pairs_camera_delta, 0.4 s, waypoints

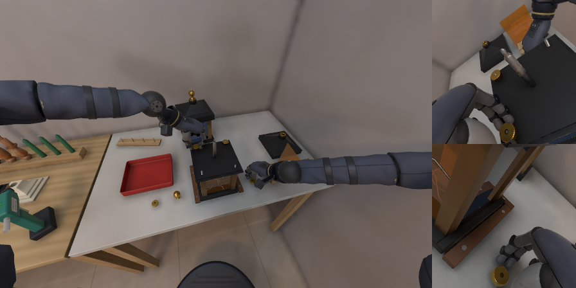R 165 163 651, -4 71 70, -45 -64 62, 34, tips 16 23 124, 24 71 125, 7 72 125, -10 40 66, -21 39 59. L -78 8 573, 0 71 70, -93 25 -26, 18, tips 14 -29 124, 24 -63 125, 6 -63 124, -11 -43 57, -22 -42 52. Base. Head 0 45. Camera 590, 0 -71 -70

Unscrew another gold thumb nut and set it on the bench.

R: position x=+1 y=+0 z=+0 thumb thumb_x=+0 thumb_y=+0 thumb_z=+0 index index_x=+0 index_y=+0 index_z=+0 middle middle_x=+0 middle_y=+0 middle_z=+0 ring ring_x=+0 ring_y=+0 ring_z=+0 little little_x=+0 little_y=+0 little_z=+0 | L: position x=+1 y=+1 z=+0 rotation rx=+0.3 ry=-14.5 rz=-14.6 grip=-15 thumb thumb_x=+4 thumb_y=-17 thumb_z=-5 index index_x=-1 index_y=+9 index_z=-2 middle middle_x=+0 middle_y=+6 middle_z=-2 ring ring_x=+0 ring_y=-1 ring_z=-1 little little_x=+0 little_y=+0 little_z=+0 | base forward=+0 left=+0 turn_left=+0.0 | head pan=+0.0 tilt=+0.1
